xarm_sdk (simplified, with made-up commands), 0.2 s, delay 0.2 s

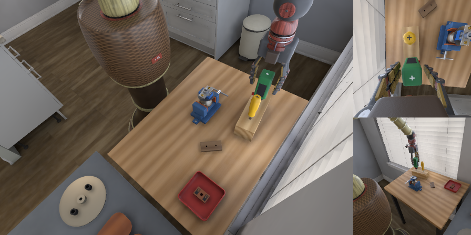R 670 111 177, 0 0 -100, -98 -20 0, 70. Camera 840 -403 737, -46 31 -83, 71 70 -13
arm.set_servo_cartesian([670.4, 110.8, 177.5, -179.9, -0.3, -78.4])
arm.set_gripper_position(452)

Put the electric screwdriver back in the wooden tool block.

arm.set_servo_cartesian([671.0, 111.2, 268.7, -180.1, 0.0, -78.4])
arm.set_gripper_position(539)
